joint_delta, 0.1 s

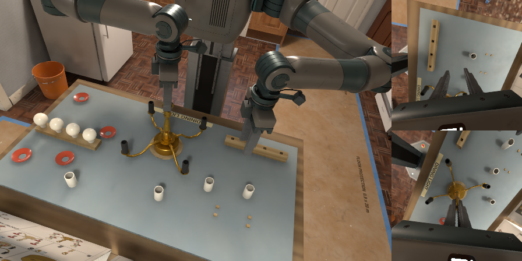R joints 94 17 -87 104 -86 93 156, 545 2 209, 0 0 -100, 93 37 0, 7. L joints 86 49 -82 111 -91 95 -8, 569 263 170, 0 0 -100, 94 35 0, 44. Torso joints 785. Base. Camera 1111 212 757, -67 -13 -73, -30 95 10

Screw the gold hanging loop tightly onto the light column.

R500500500501501501496540 B500500500
